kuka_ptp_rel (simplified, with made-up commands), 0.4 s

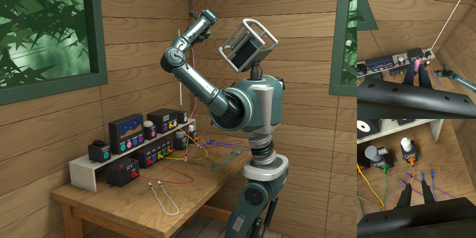R joints 60 87 -75 119 62 -53 41, 444 -397 980, 50 0 -86, 0 -100 0, 27. L joints 133 21 -61 95 91 -95 55, 375 -5 1498, 72 -39 -57, -47 -88 -1, 12. Torso joints 465. Base. Camera -493 1423 1559, 53 -80 -26, -84 -55 -3

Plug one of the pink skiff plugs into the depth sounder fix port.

L: GRIP(0.0)
